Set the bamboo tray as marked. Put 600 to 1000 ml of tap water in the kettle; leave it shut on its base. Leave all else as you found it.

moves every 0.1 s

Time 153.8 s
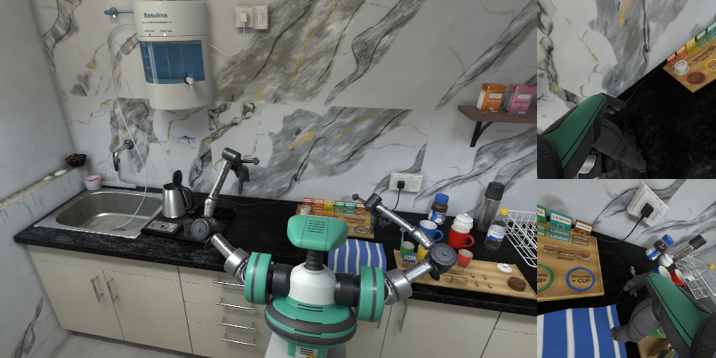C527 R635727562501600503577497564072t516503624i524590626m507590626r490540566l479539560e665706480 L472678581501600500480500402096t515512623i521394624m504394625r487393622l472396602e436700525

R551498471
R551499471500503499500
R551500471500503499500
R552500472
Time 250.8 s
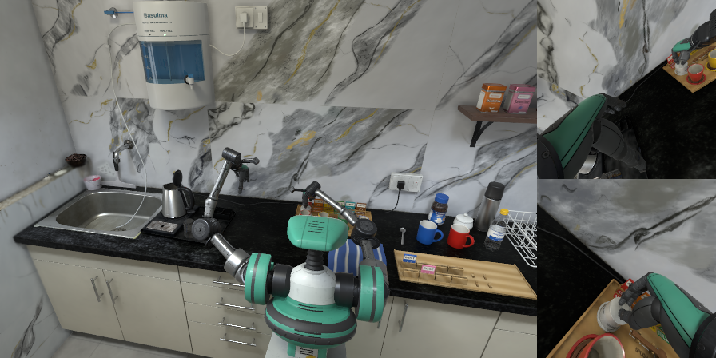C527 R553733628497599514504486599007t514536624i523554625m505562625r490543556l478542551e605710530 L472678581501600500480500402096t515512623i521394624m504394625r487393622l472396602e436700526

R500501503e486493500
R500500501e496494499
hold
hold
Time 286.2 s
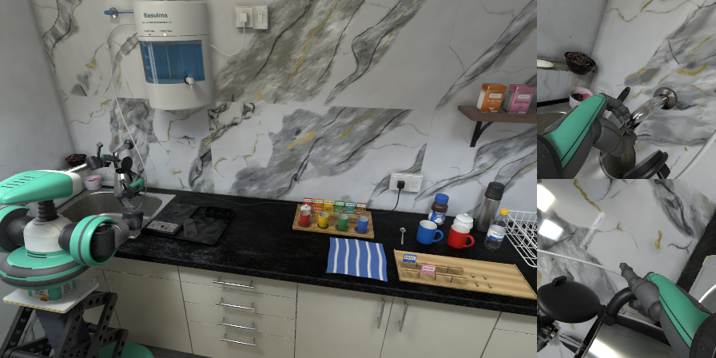C527 R294716694450483585587498550000t565596580i522537561m505539554r488539553l471546565e338716570 L272690694554542573580500440024t516470623i523431625m507432625r490457556l478458551e204689591

hold
hold
hold
R499497496 Lt500480493i499511497m499512496
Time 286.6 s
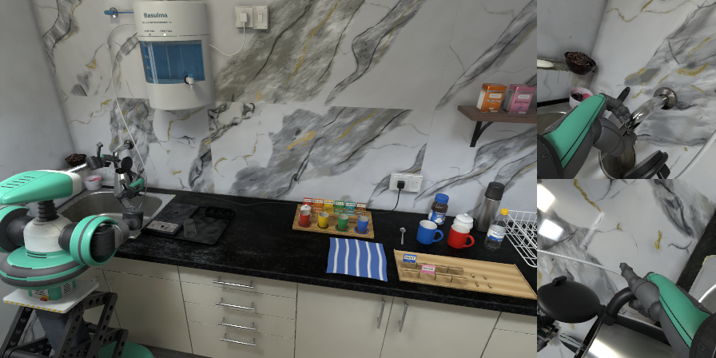C527 R294716694450483585587498550000t565596580i522537561m505539554r488539553l471546565e338716570 L272690694554542573580500440024t516470623i523431625m507432625r490457556l478458551e204690591

R499497494 Lt500498500i500501500m500501500
R499497493 Lt500501500i500499500m500499500
R499497494 L499498498500501500500t500501500i500499500m500498500
Lt500501500i500499500m500498500
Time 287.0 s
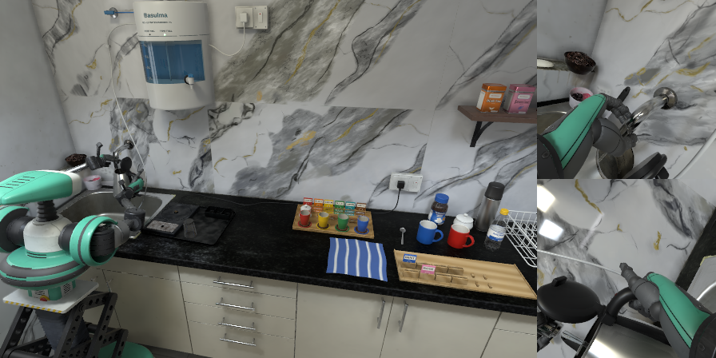C527 R294716692450483585587498550000t565596580i522537561m505539554r488539553l471545565e341717570 L272690694555542572580500440028t516473624i524428625m507431625r490457556l478458551e203690591

L499498499500502500500t500502500i500498500m500498500
L499498500500507500500t500510500i499492500m500492500r500501502l500501501
L498499500500513500500t499514500i500489500m500490500r500502506l501502505
L496499500500518500500t499511500i500493500r500501505l500501503
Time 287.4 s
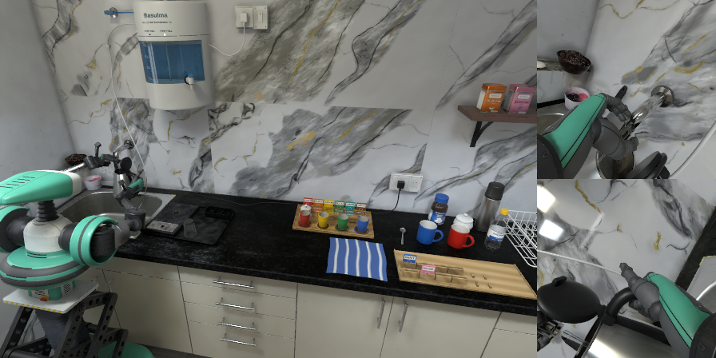C527 R294716692450483585587498550000t565596580i522537561m505539554r488539553l471545565e341717570 L272690694561543567574500433045t516481624i523420626m507423625r490458559l478459553e201690590

L496499500500519500500i500499500l501501505
L496499501500519499500i500502500r500500502l500501504e485499492
L498499501500519499500r500500502
L497498501500519500500r500500502
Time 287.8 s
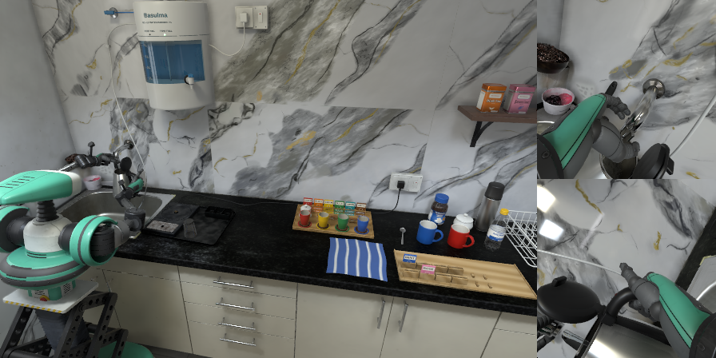C527 R294716692450483585587498550000t565596580i522537561m505539554r488539553l471545565e341717570 L271690694576542549554499416052t515487624i523419626m507419625r490459563l478461558e195690587

L497499501500519500500r500500502l501500501
L497498502501519500500
L497499502501519500500r500500502
L498498501501519500500r500501501
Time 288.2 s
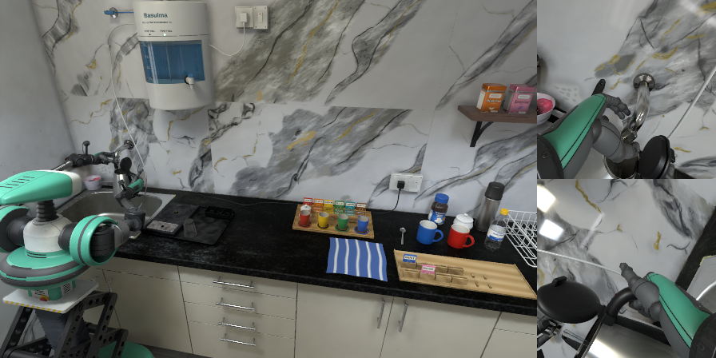C527 R294716692450483585587498550000t565596580i522537561m505539554r488539553l471545565e341717570 L271690695586542528531500405052t515487624i523420626m507419625r490459565l479461559e195692587

L498499501500519500500r500501501
L499499501500519500500
L499499501500519500500
L500498501501519500500
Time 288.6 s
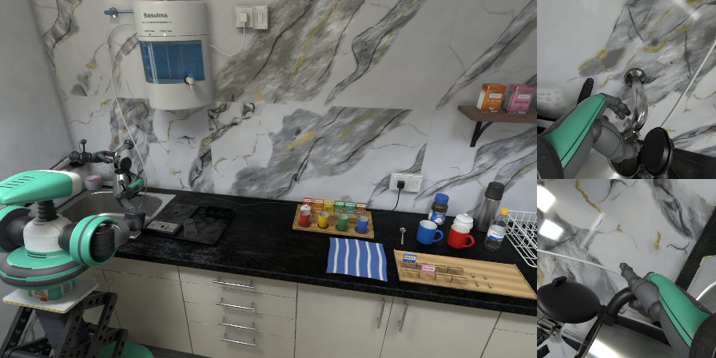C527 R294716692450483585587498550000t565596580i522537561m505539554r488539553l471545565e341717570 L270690695591542504505499400052t515487624i523420626m507419625r490460566l479461559e202695591

L500499501501517500500
L501499499501511500500
hold
hold
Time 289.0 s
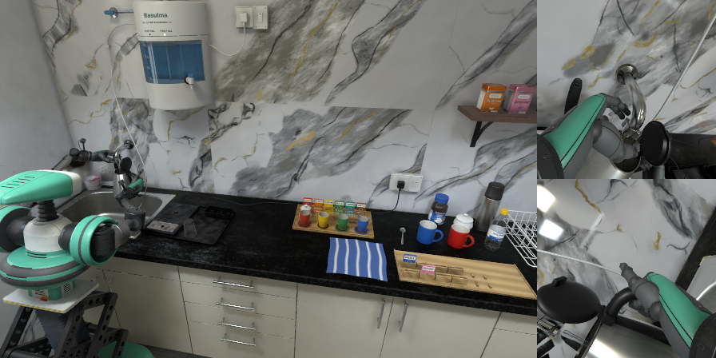C527 R294716692450483585587498550000t565596580i522537561m505539554r488539553l471546565e341717570 L271690695590542490488500401052t515487624i523420626m507419625r490460566l479461559e213693594

hold
hold
hold
hold
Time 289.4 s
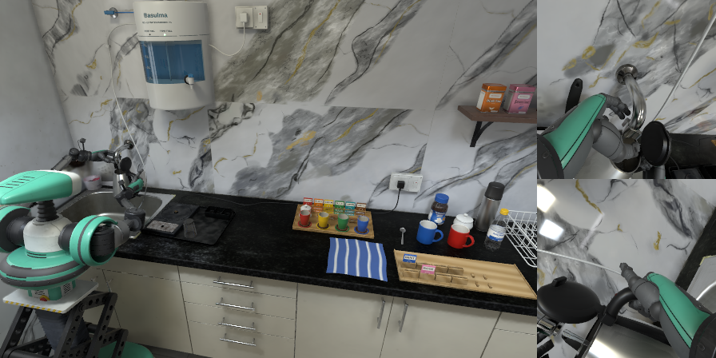C527 R294716692450483585587498550000t565596580i522537561m505539554r488539553l471546565e341717570 L270690695590542490489500401052t515487624i523420626m507419625r490460566l479461559e213693594

Lt500495501i500505500m500505500
hold
Lt500495500i500505500m500505500
Lt500496500i500506500m500505500
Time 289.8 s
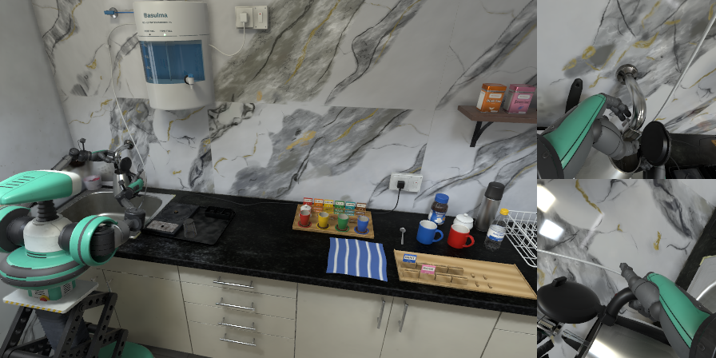C527 R294716692450483585587498550000t565596580i522537561m505539554r488539553l471546565e341717570 L270690695590542490489500401043t515482625i523424626m507424625r490460566l479461559e213693594

Rl500500499 Lt500496500i500506500m500505500
Lt500496500i500506500m500505500
Lt500496500i500506500m500505500
Lt500496500i500506500m500505500
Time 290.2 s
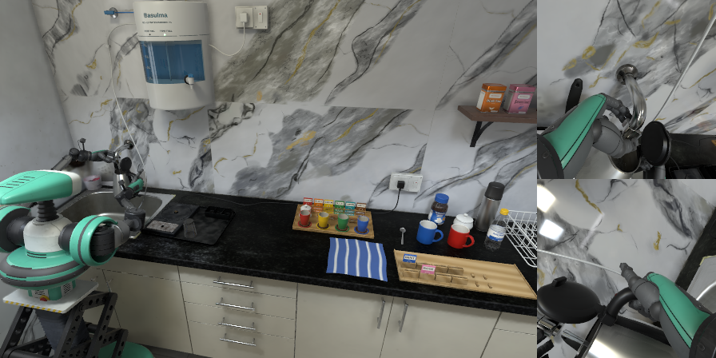C527 R294716692450483585587498550000t565596580i522537561m505539554r488539553l471545565e341717570 L270690695590542490489500401031t515478625i523432626m507430625r490460566l479461559e213693594

Lt500495500i500506500m499500500
Lt500495500i500506500
Lt500495500i500501500
Lt500492498i499506498m500506498
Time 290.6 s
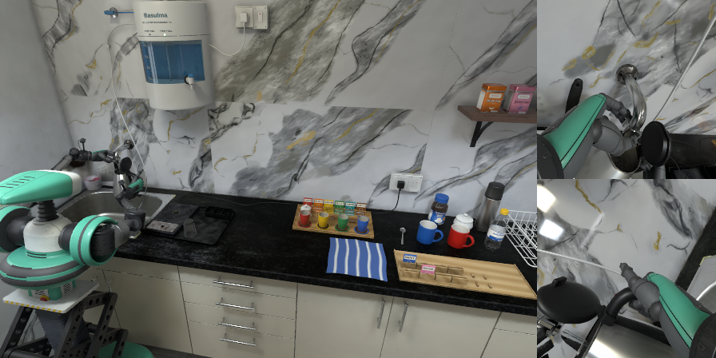C527 R294716692450483585587498550000t564596580i522537561m505539554r488539553l471545565e341717570 L270690695590542490489500401026t515474625i524435626m506430626r490460566l479461559e213693594

Lt502477492i498514495m500513496r500500498l500500498
Lt504464484i497522491m500520492r500500497
Lt505461482i497523491m499520492r500500497l501500497
Li496523490m499521491r500500497
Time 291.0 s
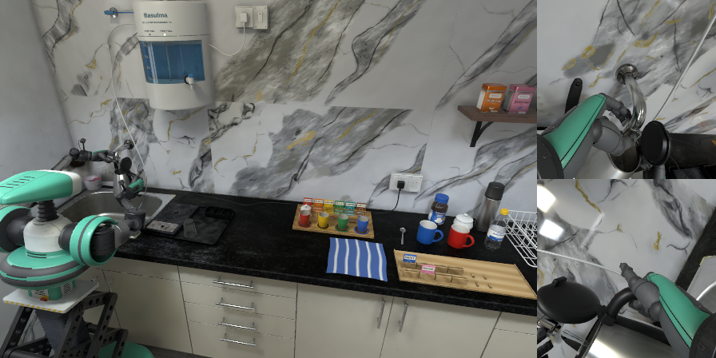C527 R294716692450483585587498550000t564596580i522537561m505539554r488539553l471545565e341717570 L270690695590542490489500401022t515471624i525437626m507432625r490460563l479461557e213693594

Lt505462482r500500497l501500498
Lr500500497l500500498
Lr500500497l500500498
hold
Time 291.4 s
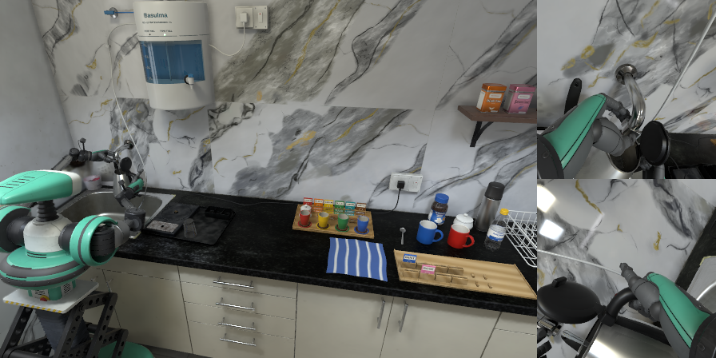C527 R294716692450483585587498550000t564596580i522537561m505539554r488539553l471545565e341717570 L270690694590542489488500401021t514471624i522436626m508433625r490460560l479461554e213693594

Li498524490r500499497l500499498
hold
hold
Lt507462482r499499499l500499499
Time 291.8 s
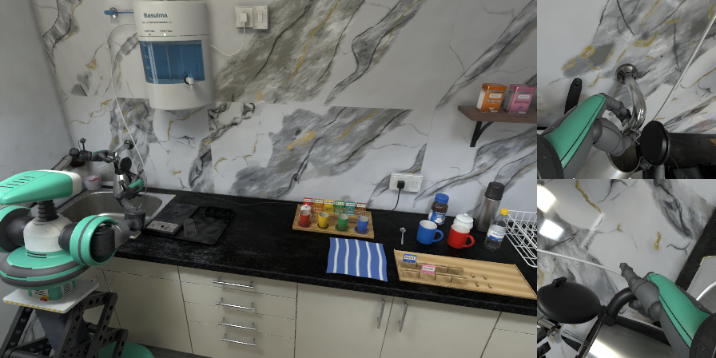C527 R294716692450483585587498550000t564596580i522537561m505539554r488539553l471545565e341717570 L270690695590542489488500401021t515471624i524437626m508433625r490459557l479460552e213693594

hold
hold
Lm497521490r500498499l500499499
hold
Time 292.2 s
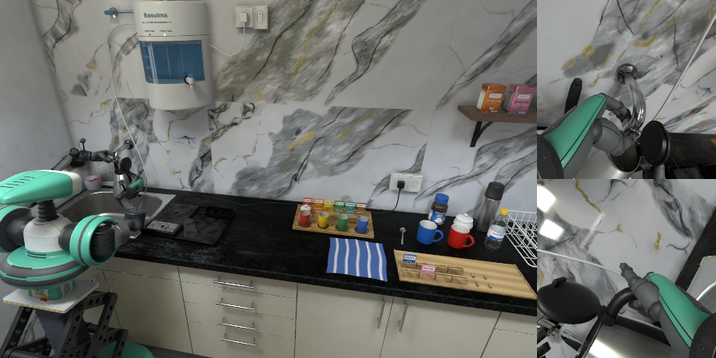C527 R294716692450483585587498550000t564596580i522537561m505539554r488539553l471545565e341717570 L270690695590542489488500401021t515471624i524437626m508433625r490458556l478458551e213693594

hold
hold
hold
hold
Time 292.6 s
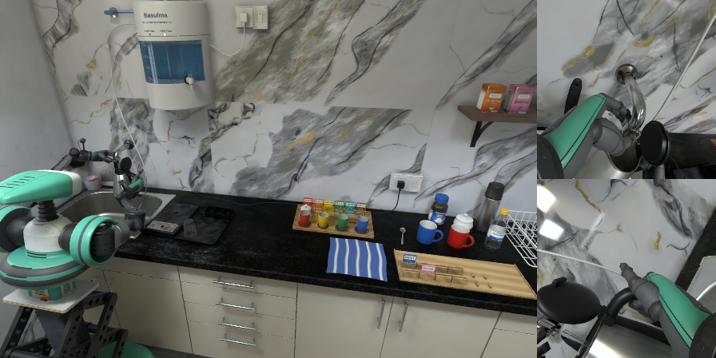C527 R294716692450483585587498550000t564596580i522537561m505539554r488539553l471545565e341717570 L270690695590542489488500401021t515471624i524437626m507433626r490457556l478458551e213693594

hold
hold
hold
hold
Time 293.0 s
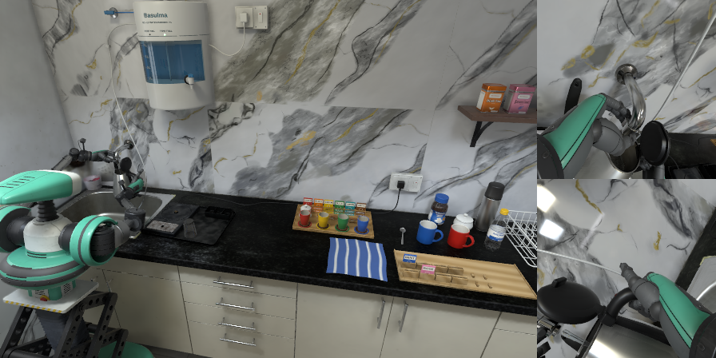C527 R294716692450483585587498550000t564596580i522537561m505539554r488539553l471545565e341717570 L270690695590542489488500401021t515471624i524437626m507433626r490457556l478458551e213693594

hold
Lt508462482
hold
hold
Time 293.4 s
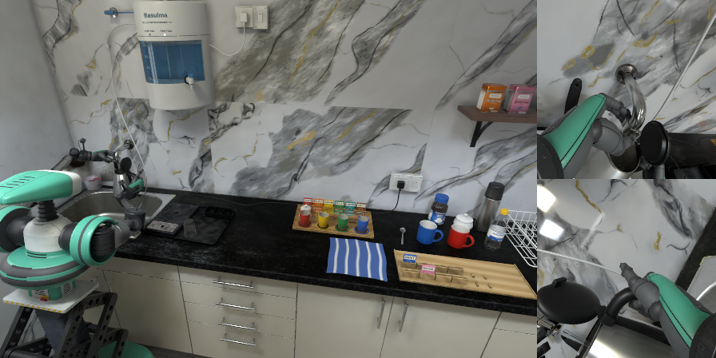C527 R294716692450483585587498550000t564596580i522537561m505539554r488539553l471545565e341717570 L270690695590542489488500401021t515471624i524437626m507433626r490457556l478458551e213693594

hold
hold
hold
hold
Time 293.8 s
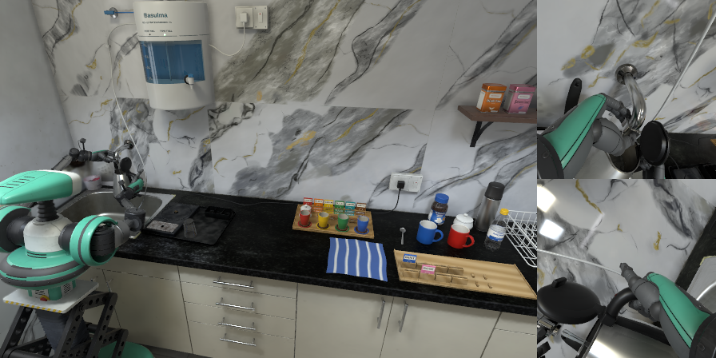C527 R294716692450483585587498550000t564596580i522537561m505539554r488539553l471545565e341717570 L270690695590542489488500401021t515471624i524437626m507433626r490457556l478458551e213693594

hold
hold
hold
hold
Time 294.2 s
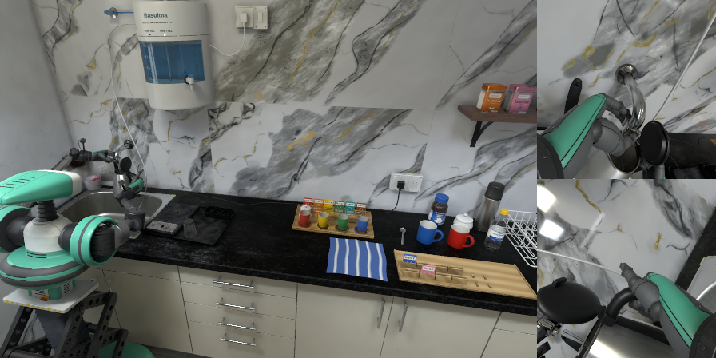C527 R294716692450483585587498550000t564596580i522537561m505539554r488539553l471545565e341717570 L270690695590542489488500401021t515471624i524437626m507433626r490457556l478458551e213693594

hold
hold
hold
hold
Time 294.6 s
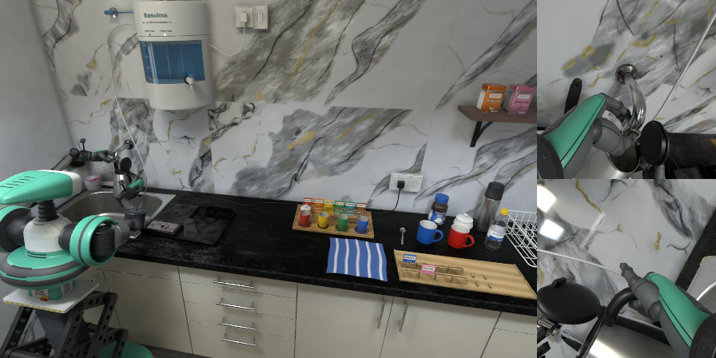C527 R294716692450483585587498550000t564596580i522537561m505539554r488539553l471545565e341717570 L270690695590542489488500401021t515471624i524437626m507433626r490457556l478458551e213693594

Rl500500499
Lt509462482
hold
hold
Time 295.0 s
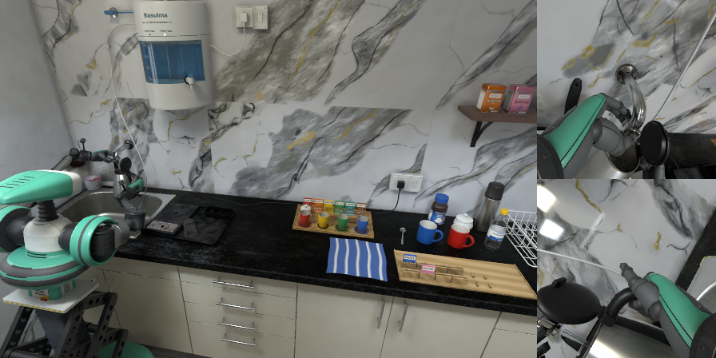C527 R294716692450483585587498550000t564596580i522537561m505539554r488539553l471545565e341717570 L270690695590542489488500401021t515471624i524437626m507433626r490457556l478458551e213693594

hold
hold
hold
hold
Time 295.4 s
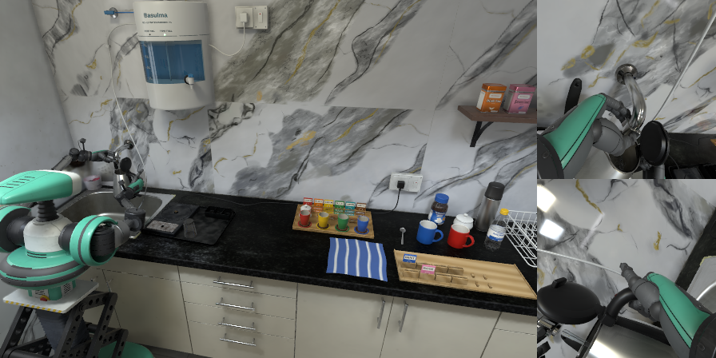C527 R294716692450483585587498550000t564596580i522537561m505539554r488539553l471545565e341717570 L270690695590542489488500401021t515471624i524437626m507433626r490457556l478458551e213693594

hold
hold
hold
hold
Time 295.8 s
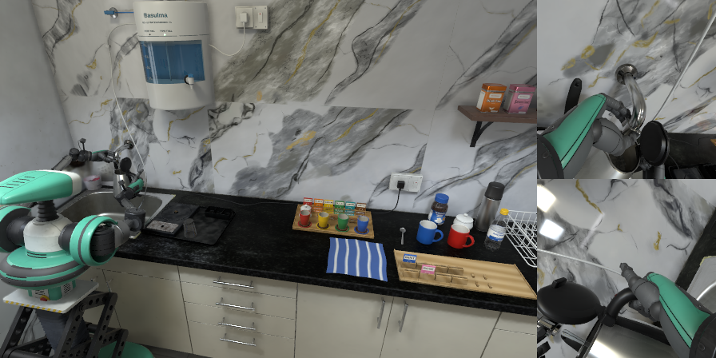C527 R294716692450483585587498550000t564596580i522537561m505539554r488539553l471545565e341717570 L270690695590542489488500401021t515471624i524437626m507433626r490457556l478458551e213693594

hold
hold
hold
hold
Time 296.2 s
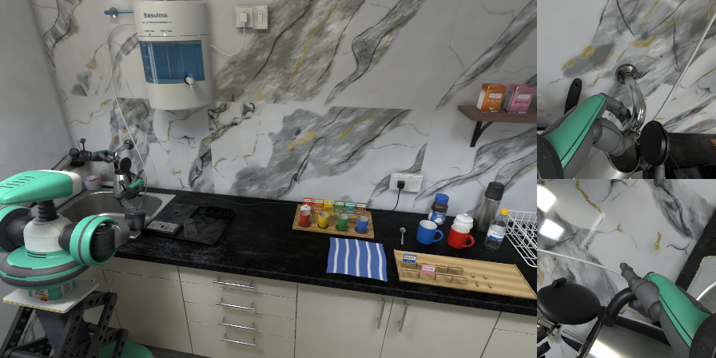C527 R294716692450483585587497550000t564596580i522537561m505539554r488539553l471545565e341717570 L270690695590542489488500401021t515471624i524437626m507433626r490457556l478458551e213693594

hold
hold
hold
hold
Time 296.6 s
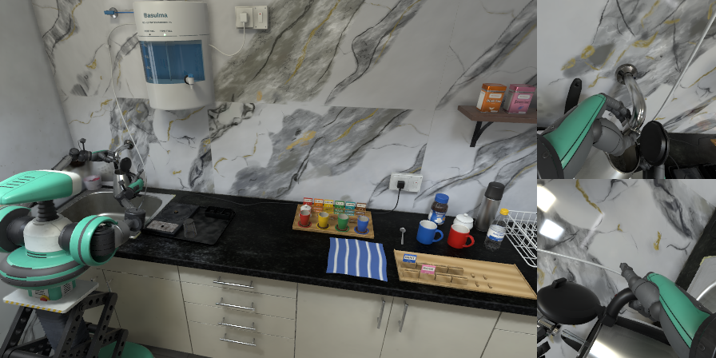C527 R294716692450483585587497550000t564596580i522537561m505539554r488539553l471545565e341717570 L270690695590542489488500401021t516471624i524437626m507433626r490457556l478458551e213693594

hold
hold
hold
hold
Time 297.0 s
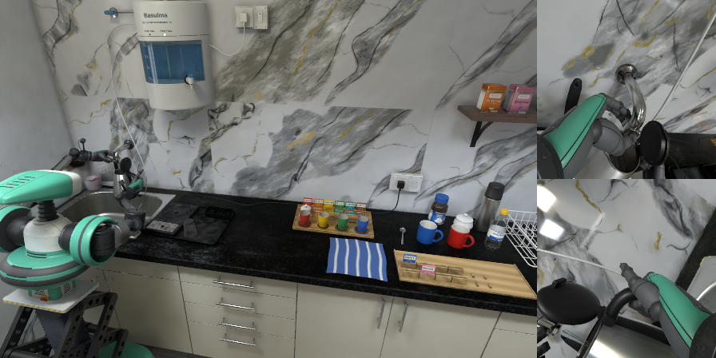C527 R294716692450483585587497550000t564596580i522537561m505539554r488539553l471545565e341717570 L270690695590542489488500401021t516471624i524437626m507433626r490457556l478458551e213693594

hold
Lt510462481m498522489
hold
hold
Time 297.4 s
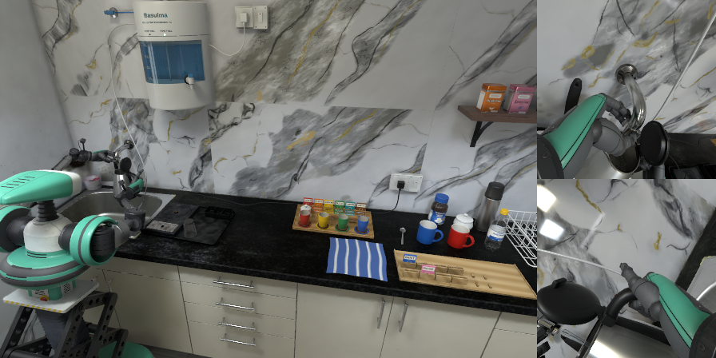C527 R294716692450483585587497550000t564596580i522537561m505539554r488539553l471545565e341717570 L270690695590542489488500401021t516471624i524437626m504432626r490457556l478458551e213693594

hold
hold
Lt507462482m502520491
Li495526490m503509496
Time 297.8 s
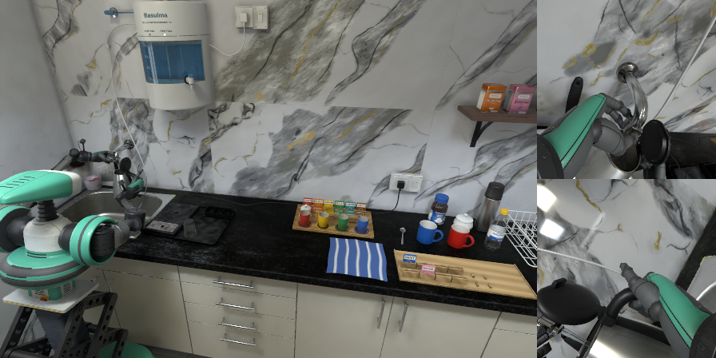C527 R293716692450483585586497550000t564596580i522537561m505539554r488539553l471545565e341717570 L270691695590542489488500401017t520471624i525436626m503441623r490457556l478458551e213693594

hold
Lt503462482i491525489
hold
hold
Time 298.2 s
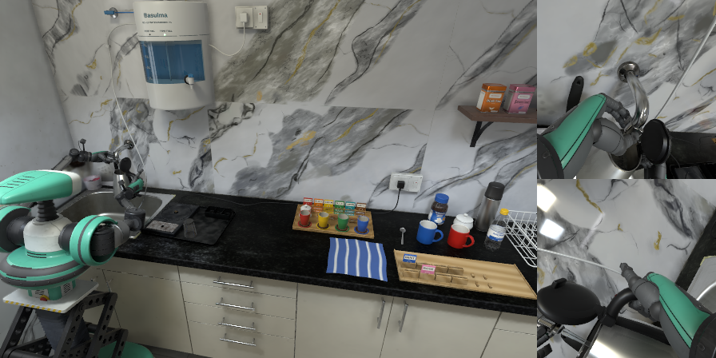C527 R293716692450483585587497550000t564596580i522537561m505539554r488539553l471545565e341717570 L270692695590543489488499401018t521471624i518435626m505440623r490457556l478458551e213693594

Lt501462482i502527489
hold
hold
Lt500462482
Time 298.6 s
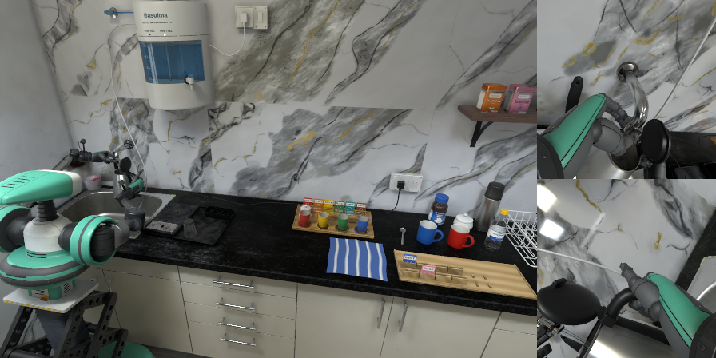C527 R294716692450483585587497550000t564596580i522537561m505539554r488539553l471545565e341717570 L270692695590542489488499401018t521471624i517436626m505441623r490457556l478458551e213693594

hold
Rl500500499 Lt498462482
hold
hold
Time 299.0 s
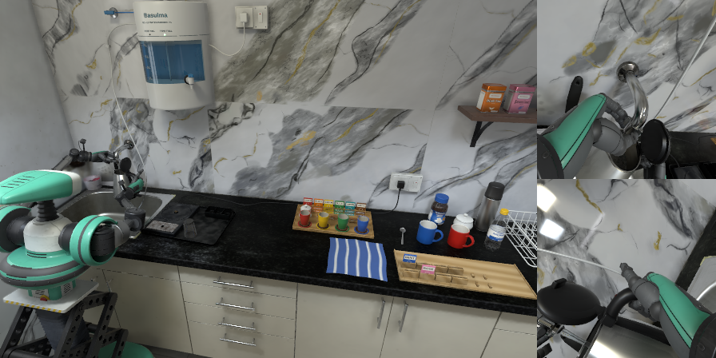C527 R294716692450483585587497550000t564596580i522537561m505539554r488539553l471545565e341717570 L270692695590542488488499401017t520471624i517436626m505440623r490457556l478458551e213693594

Lt497462482i503528488
hold
hold
Lt497463482i501526489m501508496
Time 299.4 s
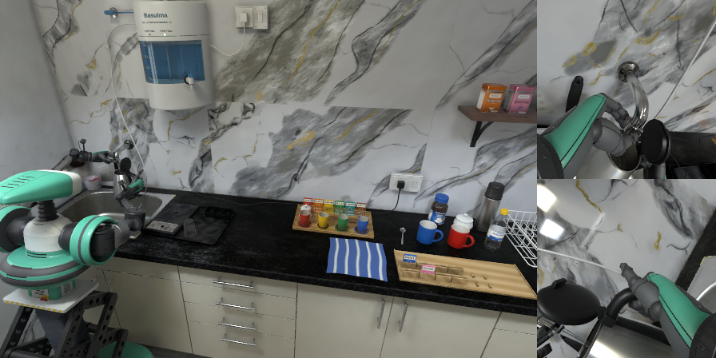C527 R293716692450483585587497550000t564596580i522537561m505539554r488539553l471545565e341717570 L270692695590542489488498401017t518470624i519436626m505440623r490457556l478458551e213693594

hold
hold
Lt497463482i502528488
hold
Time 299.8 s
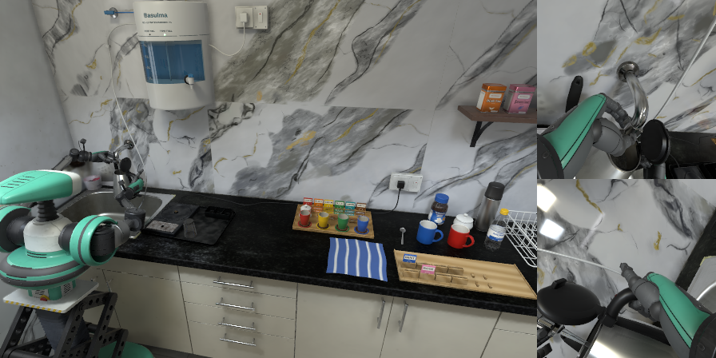C527 R294716692450483585587497550000t564596580i522537561m505539554r488539553l471545565e341717570 L270692695590542489488498401017t515470624i519436626m505440623r490457556l478458551e213693594

Li500526489
Li496523490
Li493520492
hold
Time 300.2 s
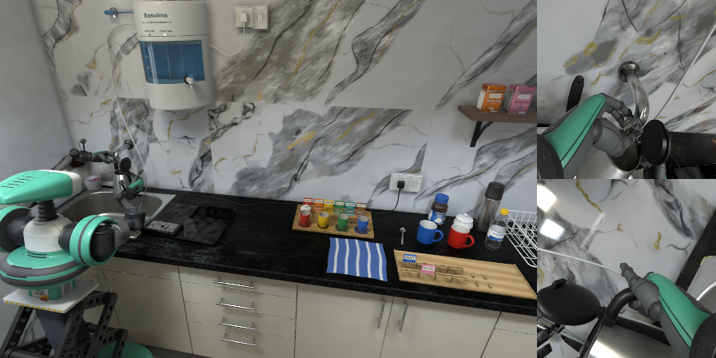C527 R294716692450483585587497550000t564596580i522537561m505539554r488539553l471545565e341717570 L270692695590542489489498401016t513470623i526437626m505440623r490457556l478458551e213693594

Lt502463483i494523490
hold
Rt499500500
Rt496502500 Lt503464483i497525489
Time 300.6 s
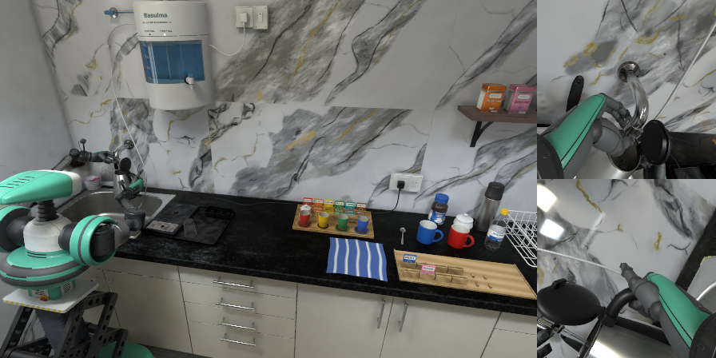C527 R294716692450483585587497550000t564596580i522537561m505539554r488539553l471545565e341717570 L270692695590542489489498401016t513470623i522436626m505440623r490457556l478458551e213693594

Rt496502499
Rt495502499
Li500527488m501507497
Rt497501499
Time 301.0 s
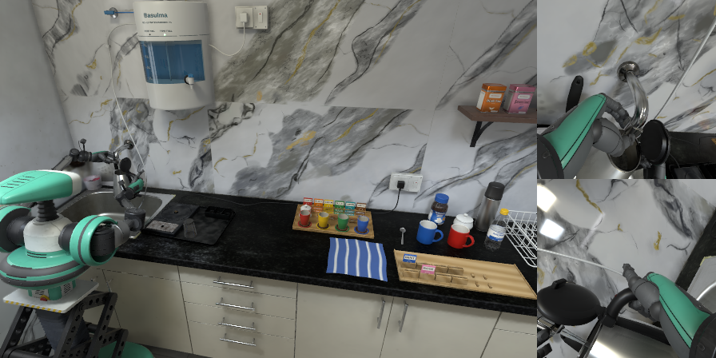C527 R294716692450483585587497550000t558598579i522537561m505539554r488539553l471545564e341717570 L270692695590542489489498401016t513470623i522437626m505441623r490457556l478458551e213693594

Rt497501499 Li498525489
Rt497501500 Lt502462482i493522491
Rt498501500
Lt503463483i496525490
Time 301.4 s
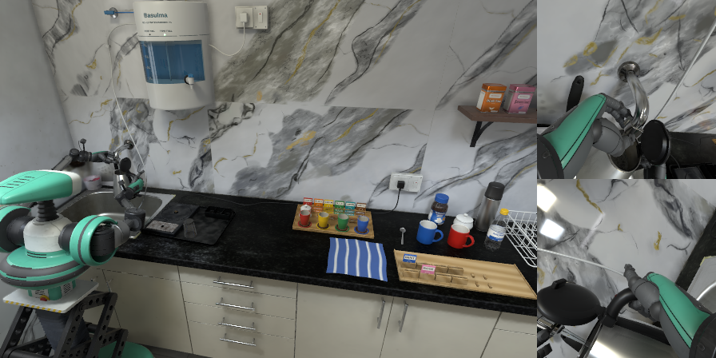C527 R294716692450483585587497550000t555600578i522537561m505539554r488539553l471545564e341717570 L270692695590542489489498401016t513470623i525437626m505441624r490457556l478458551e213693594

hold
hold
hold
hold
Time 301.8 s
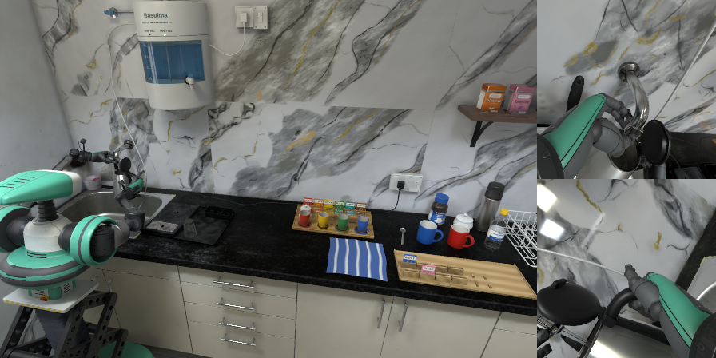C527 R294716692450483585587497550000t555600578i522537561m505539554r488539553l471545564e341717570 L270692695590542489489498401016t513470623i525437626m505441624r490457556l478458551e213693594

hold
hold
Lt504463483i495525489m500506497
hold
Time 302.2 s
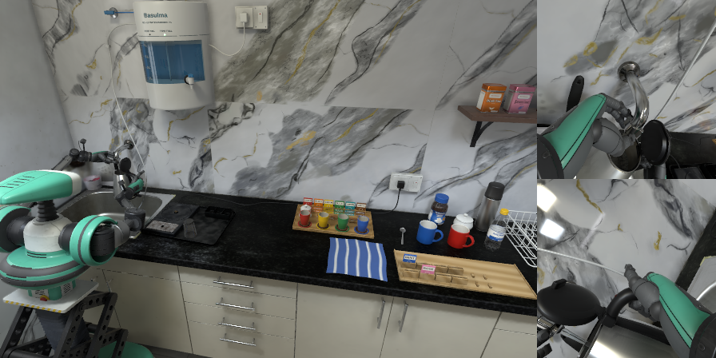C527 R294716692450483585587497550000t555600578i522536561m505539554r488539553l471545564e341717570 L270692695590542489489498401016t514470623i527437626m505441623r490457556l478458551e213693594

hold
Lt504462482i490523490m501505498
hold
Lt505462482i491524489
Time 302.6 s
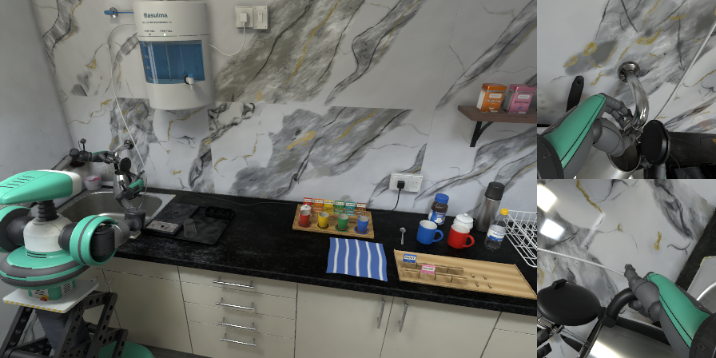C527 R294716692450483585587497550000t555600578i522536561m505539554r488539553l471545564e341717570 L270692695590543489489498401016t513470623i524436626m505441624r490457556l478458551e213693594

Li495526488
hold
hold
hold
